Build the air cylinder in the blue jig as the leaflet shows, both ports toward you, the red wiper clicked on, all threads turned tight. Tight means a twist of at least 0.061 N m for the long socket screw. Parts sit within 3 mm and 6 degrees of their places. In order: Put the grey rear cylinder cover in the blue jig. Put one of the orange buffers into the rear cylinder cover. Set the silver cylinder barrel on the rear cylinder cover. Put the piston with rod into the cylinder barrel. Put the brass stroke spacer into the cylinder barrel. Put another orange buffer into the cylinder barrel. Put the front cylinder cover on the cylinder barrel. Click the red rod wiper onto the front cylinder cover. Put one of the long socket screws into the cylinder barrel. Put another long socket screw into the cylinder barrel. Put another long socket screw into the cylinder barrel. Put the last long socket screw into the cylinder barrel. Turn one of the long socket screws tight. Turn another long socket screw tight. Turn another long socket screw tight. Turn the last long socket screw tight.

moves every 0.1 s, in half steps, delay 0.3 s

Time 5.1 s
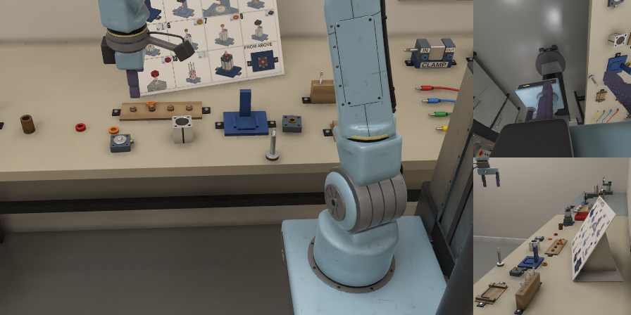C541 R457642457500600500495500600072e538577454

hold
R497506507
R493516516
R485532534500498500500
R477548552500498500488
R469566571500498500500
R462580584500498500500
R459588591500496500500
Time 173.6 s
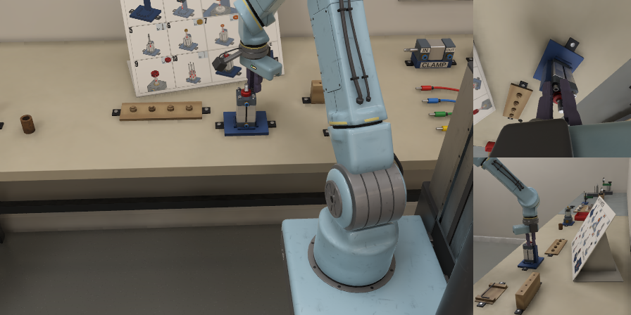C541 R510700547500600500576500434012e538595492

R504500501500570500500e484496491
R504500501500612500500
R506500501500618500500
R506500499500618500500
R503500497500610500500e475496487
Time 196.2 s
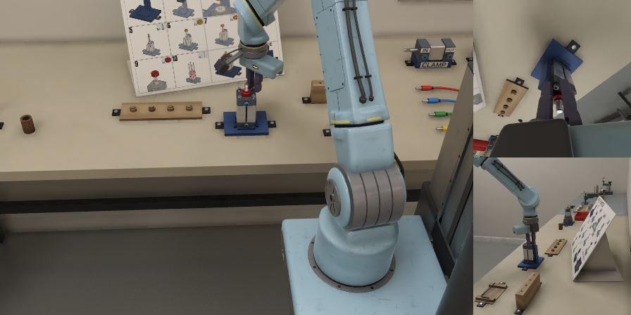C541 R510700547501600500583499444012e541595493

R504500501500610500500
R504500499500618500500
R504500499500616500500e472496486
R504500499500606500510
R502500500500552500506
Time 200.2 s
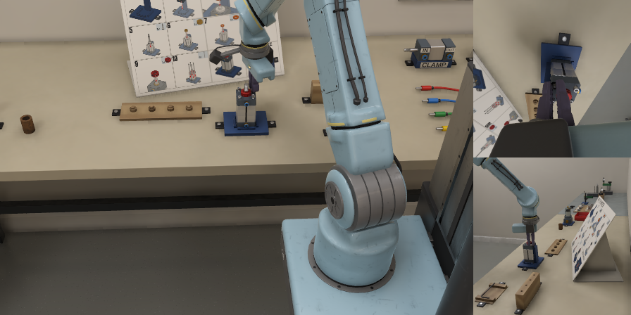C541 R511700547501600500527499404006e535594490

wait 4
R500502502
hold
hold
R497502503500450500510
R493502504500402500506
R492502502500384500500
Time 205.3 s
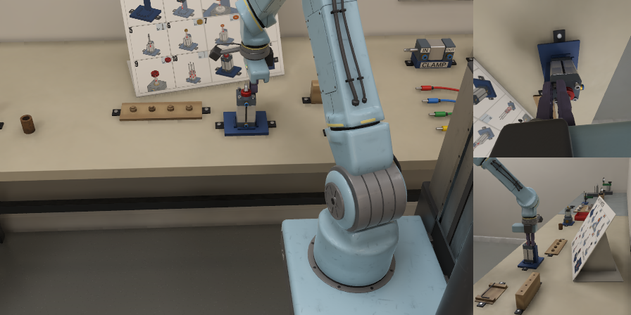C541 R511700546500600499517499401006e534594490

R500500500
hold
hold
R498498502
R499496504
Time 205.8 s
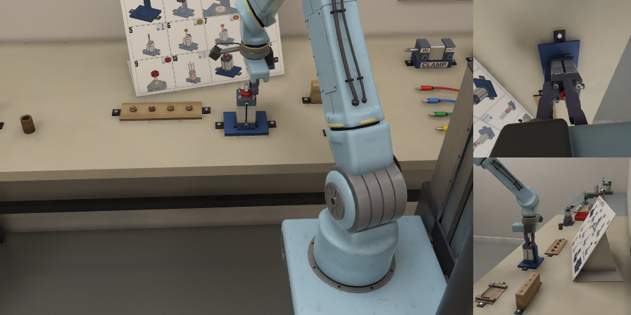C541 R511700546500600500517500401017e534594490

R498486502500498500500
R500476500500492500500
R499468496500474500500
R501468494500454500500
R502476489500432500500
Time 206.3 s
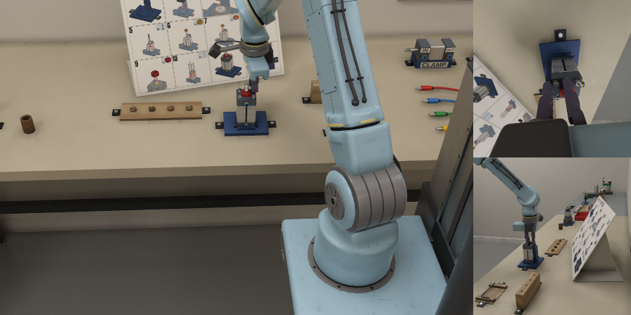C541 R511698547500600499518499402016e534594489

R501482485500418500500
R499488486500414500500
R499492486500412500500e529494500
R501496485500410500500e529496502
R501498487500412500500e525498503
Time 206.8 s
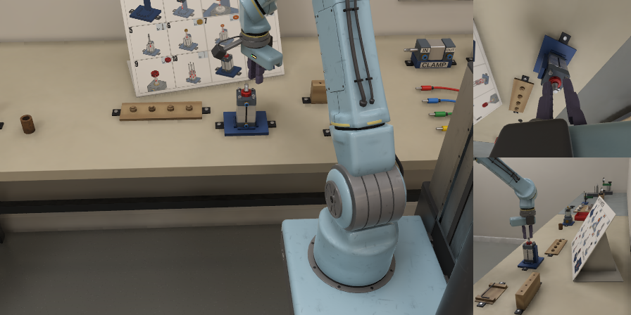C541 R511691544500600500574500433016e540590486

R499500488500412500500e523498503
R501504485500412500500e521500503
R501506485502410500500e521500503
R499506486502410500500e522502505
R501508485500410500500e523504509
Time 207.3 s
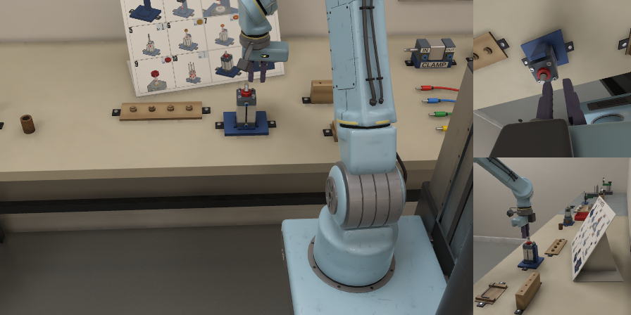C541 R511690541500600500600500502016e546589486

R501512485500412498500e521506512
R501516487500416498500
R500518490500424500500
R500520492500444500500
R500524492500464500500
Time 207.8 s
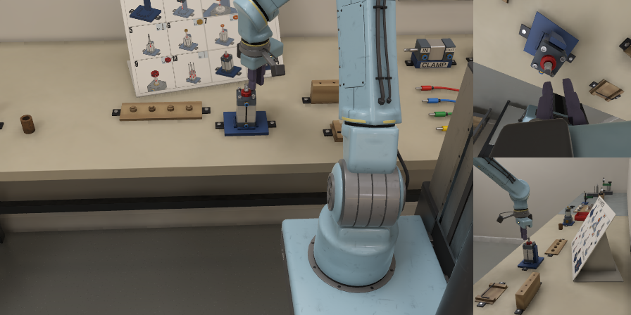C541 R511693536501600500559499581016e553591489

R499526496500482500500
R500522500
R500512500
R500504500
hold
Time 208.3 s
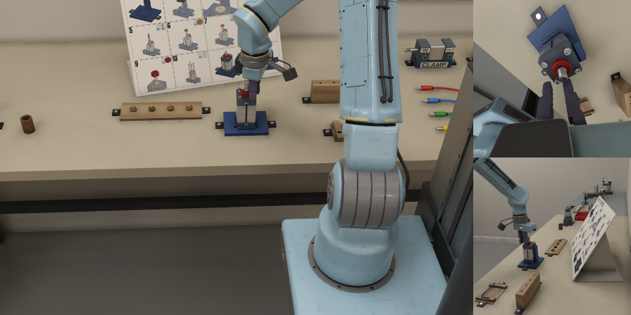C541 R511699535501600500531500595016e554593492

hold
R503500503498486500497
R506502507498470502500
R506502507500466502500
R501500504500480500487
R498500500500530500500
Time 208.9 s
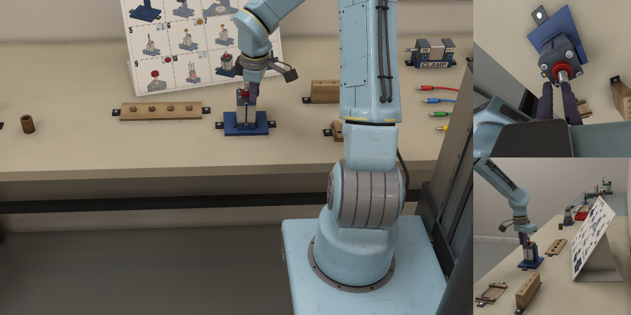C541 R511700536500600500521501598013e556594494

R496500499500584500500e479492490
R494500499500608500500
R494500499500614500500
R494500499500614500500
R494500501500610500510
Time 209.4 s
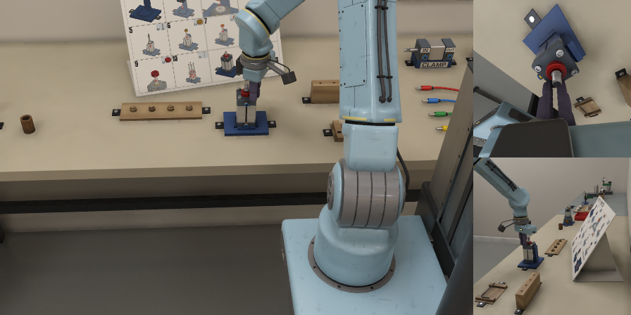C541 R511700536500600500550500587007e554594493

R496500501500538500506
R500500498500444500500e523506509
R503500497500396500500
R503500497500386500500
R504500501500388500500
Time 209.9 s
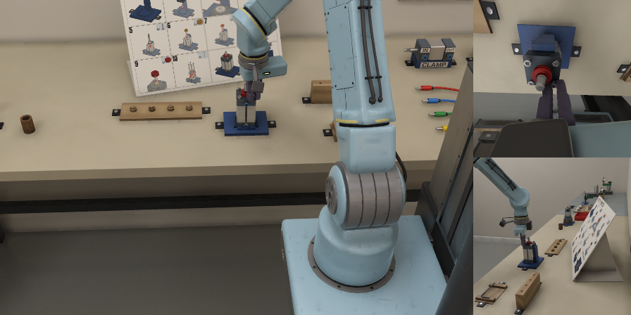C541 R510700536500600500593500537007e546591489

R507500505498388500489e542514521
R505500503498448500500
R500500500500536500500
R496500499502594500500
R494500499500610500500
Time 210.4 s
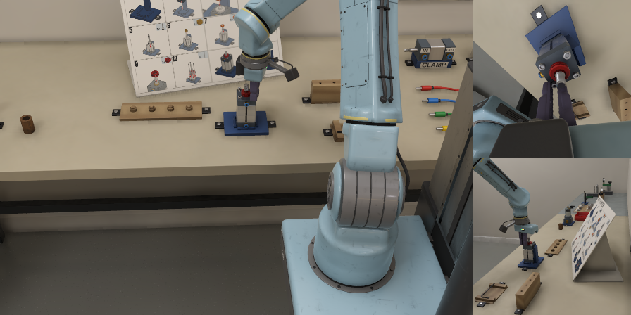C541 R512700536500600499520501598007e556595494

R494500499500614500500e468492485
R494500499500614500500
R494500499500572500510
R498500498500482500505
R502500498500410500500
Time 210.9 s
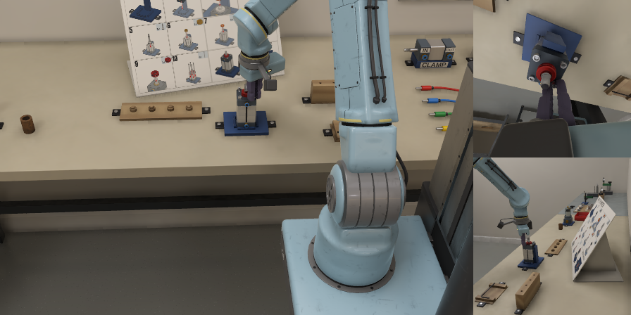C541 R510700536500600500588500547007e549592491

R508500498500388500500e539510518
R506500499500386500500e542512521
R507500503500390500500
R505500503500416500488
R502502502500502500500
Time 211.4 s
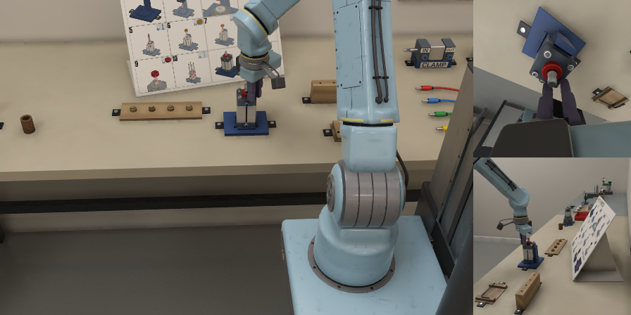C541 R511700536500600500560500580012e551593492

R498500500500578500500
R494500499500608500500e468490485
R494500499500610500500
R494500499500614500500
R494500501500600500510
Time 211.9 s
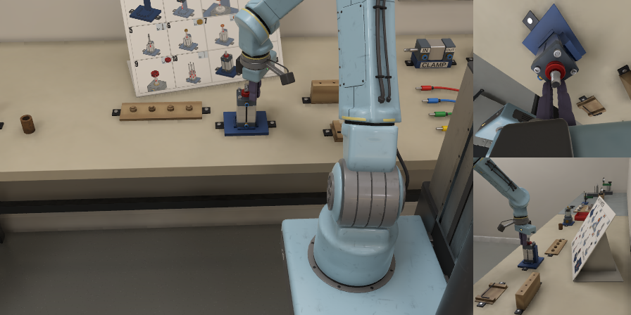C541 R511700536500600500554500584007e554593493

R498500498500518500505
R499500496500432500500e527506512
R506500499498392500500
R508500500498386500500
R506500501500388500500
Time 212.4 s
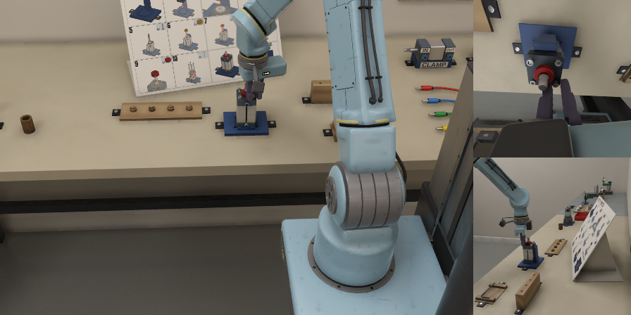C541 R510700536500600500587500549012e548592490

R505500503500396500488
R503502503500466500500
R498500500500554500500e488496492
R496500499500600500500
R494500499500610500500
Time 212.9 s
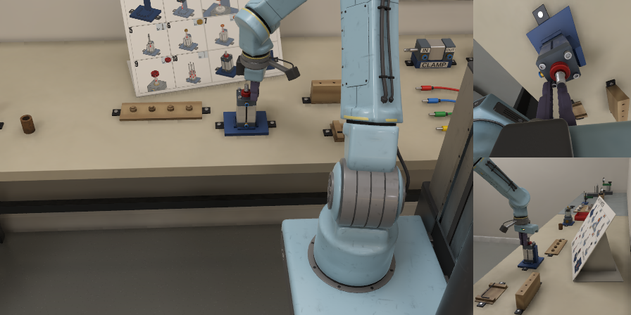C541 R511700536500600499521501598007e556594494

R494500499500616500500
R494500499500614500510e466492487
R496500499500554500505
R500500498500462500500
R504500499500402500500
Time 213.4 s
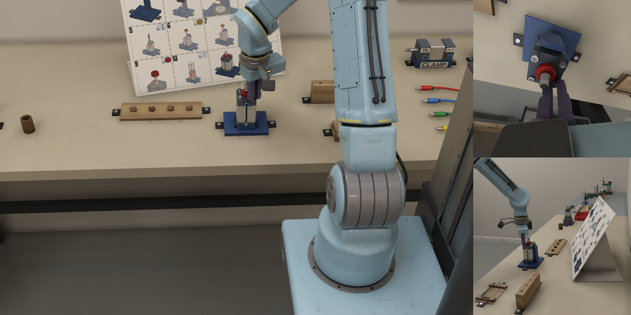C541 R510700536500600500594500534010e547592490

R506500499500390500500
R506502501500388500500e539512518
R507500503500388500500
R505500503500430500488
R500500500502518500500
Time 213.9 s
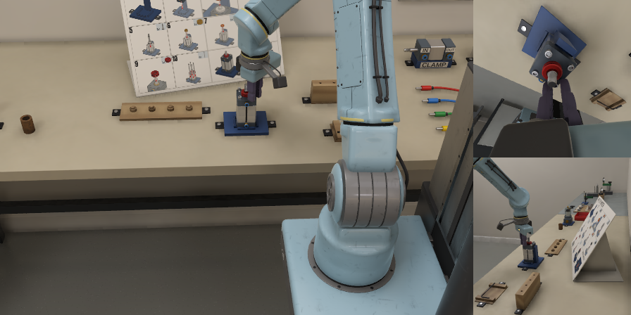C541 R511700536500600500557501582012e551593492

R496500499500586500500e475490487
R494500499500612500500
R494500499500614500500
R494500499500616500500e466492485
R494500501500586500510
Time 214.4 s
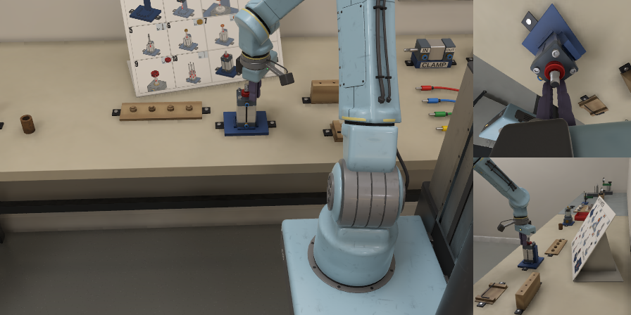C541 R511700536500600500565500576007e552593492

R498500498500498500506
R502500498500420500500
R506500499498390500500
R506500499498388500500e541512519
R507500503500388500500
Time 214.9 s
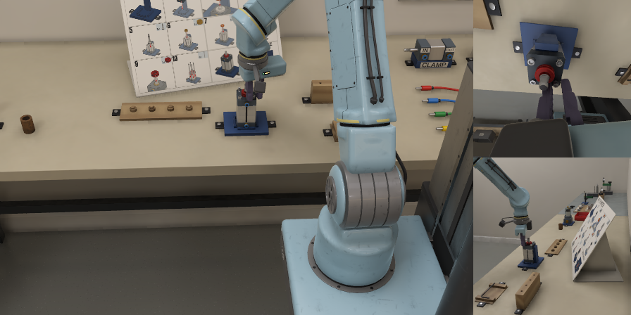C541 R510700536500600500589500545013e547592490

R507500505500406500487
R500502502500480500500
R498500498500564500500e484494491
R496500499502606500500
R494500499500614500500
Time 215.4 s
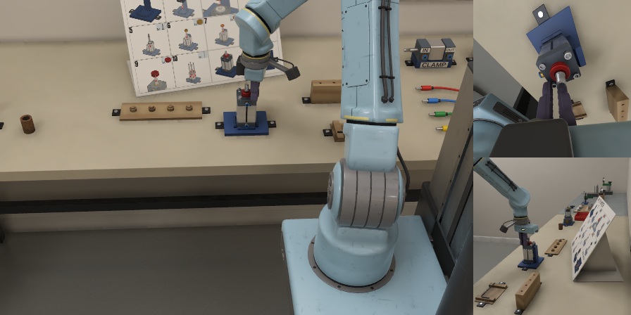C541 R511700536500600499519501598007e556595494

R494500499500614500500
R494500499500610500500e468494487
R494500499500578500500
R496500501500530500500
hold
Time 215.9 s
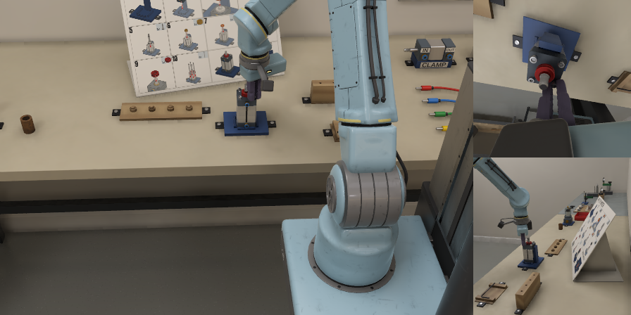C541 R510700536500600500592500539007e548592490

hold
R500502498498450502510
R501502496498402500506
R507500496500386500500
R508500498500386500500e540508516
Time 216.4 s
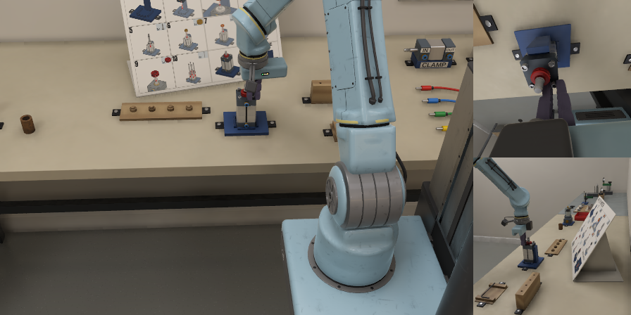C541 R510700536500600500595500530011e547592490

R507500503500386500500e541512519
R507500505500396500487
R502500502500464500500
R498500500500552500500
R496500499500600500500
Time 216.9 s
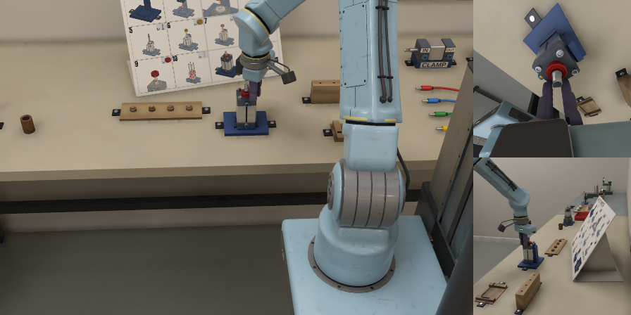C541 R511700536500600499530501595011e555594493

R494500499500612500500e470488484
R494500499500614500500
R494500501500616500510
R496500499500554500505
R500500498500460500500
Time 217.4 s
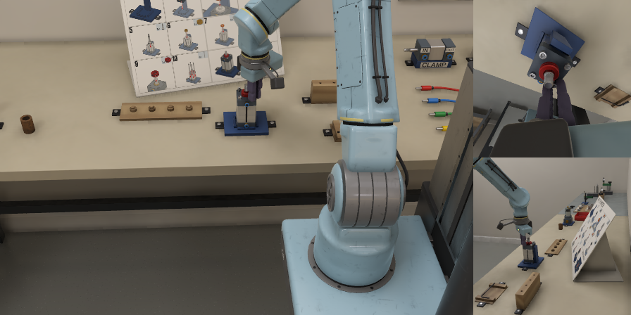C541 R511700536500600500585500552007e549592491

R504500499500402500500e534508515
R506500499500388500500
R506500501500386500500
R507500503500390500500e537512518
R505500503500432500488
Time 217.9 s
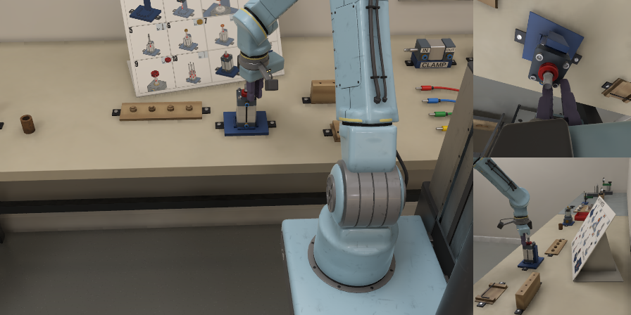C541 R510700536500600500573500569012e550592491

R500500502500518500500
R496500499500586500500
R494500499500610500500
R494500499500612500500e468490485
R494500499500614500500
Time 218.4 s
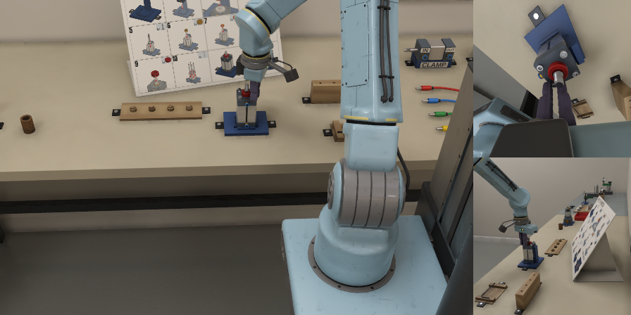C541 R511700536500600499539501592007e556594494

R494500499500586500510
R498500498500498500506
R502500498500420500500e529508512
R508500498500390500500
R508500498500386500500
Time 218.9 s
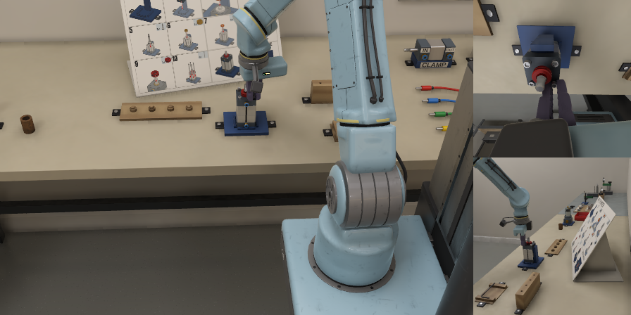C541 R510700536500600500593500536015e547592490

R506500501500388500500
R505500505500404498487
R503500503500484500500e508504506
R496500499500564500500
R494500499500604500500
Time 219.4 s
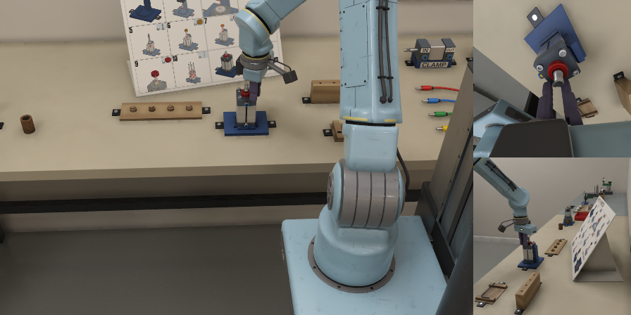C541 R512700536500600499520501598008e556595494

R494500499500612500500e468490485
R494500499500614500500
R494500501500610500510
R496500501500536500506
R500500498500446500500
